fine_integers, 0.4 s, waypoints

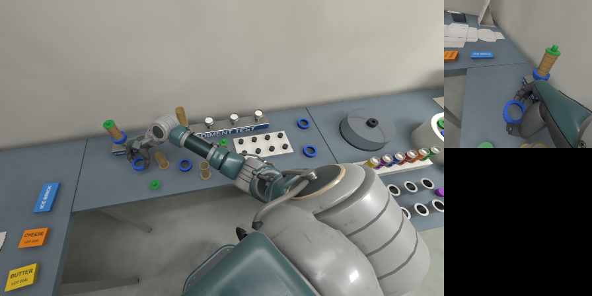R 578 -11 60, -16 39 -91, 92 38 1, 47, tips 15 11 124, 24 73 126, 6 74 125, -10 40 64, -21 39 58. Base. Head -38 58. Camera 108 -46 710, 42 -33 -85, -62 -78 0
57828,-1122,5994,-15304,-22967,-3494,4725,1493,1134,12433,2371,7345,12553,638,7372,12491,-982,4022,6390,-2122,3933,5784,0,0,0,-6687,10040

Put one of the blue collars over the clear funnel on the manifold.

58548,-5658,14756,-16579,-22184,-3786,3161,1593,3034,12233,2271,6244,12353,638,6472,12291,-974,4014,5921,-2067,3933,5433,-8,11,0,-6680,10036
